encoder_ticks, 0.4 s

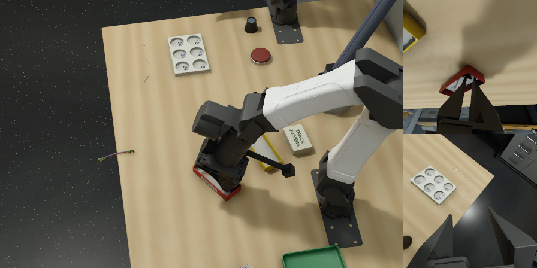R joints -44 -20 138 48 50 84, 312 -345 119, 58 33 -74, 74 -60 31, 75. L joints 17 -15 141 33 90 -6, 283 235 20, 34 -11 -93, 38 92 3, 14. Camera 420 1035 1223, -6 -62 -78, -99 11 -1
1545,1817,3620,2593,2615,3000,75,2245,1880,3651,2422,3072,1985,14

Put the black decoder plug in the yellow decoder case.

1545,1817,3620,2593,2615,3000,75,2254,1899,3550,2511,3079,2031,16
